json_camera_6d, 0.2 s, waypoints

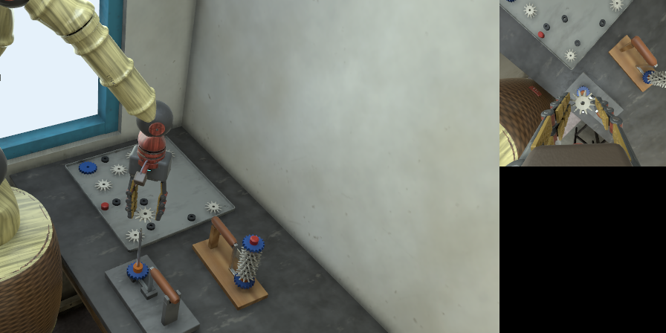R -259 108 1500, -18 77 61, 98 22 1, 53. Base. Camera 1295, 17 -77 -62
{"arm": {"position": [-0.259, 0.108, 1.500], "rotation": [0.125, -0.600, 0.790, 0.976, 0.217, 0.010], "gripper": 0.053}, "base": [0.000, 0.000, 0.000]}

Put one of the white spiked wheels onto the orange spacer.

{"arm": {"position": [-0.264, 0.124, 1.482], "rotation": [0.126, -0.601, 0.789, 0.976, 0.217, 0.009], "gripper": 0.044}, "base": [0.000, 0.000, 0.000]}
